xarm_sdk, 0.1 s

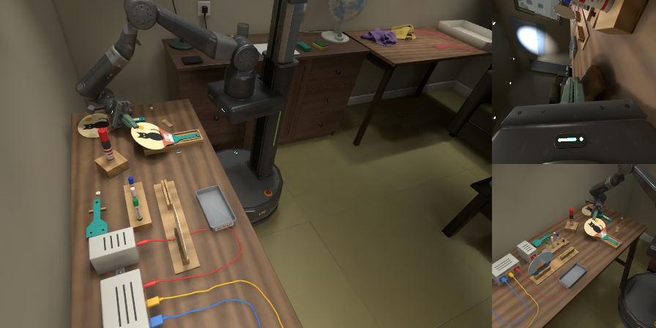R 572 93 83, -32 93 -17, 36 -5 -93, 0. Base. Camera 720 1051 781, -42 -59 -69, -86 51 9
arm.set_servo_cartesian([572.5, 93.2, 82.8, -100.4, -18.5, 22.2])
arm.set_gripper_position(0)
base.move(0.0, 0.0, 0.0)

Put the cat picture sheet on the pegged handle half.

arm.set_servo_cartesian([572.1, 93.6, 79.1, -100.4, -18.5, 22.1])
base.move(0.0, -0.1, 0.0)
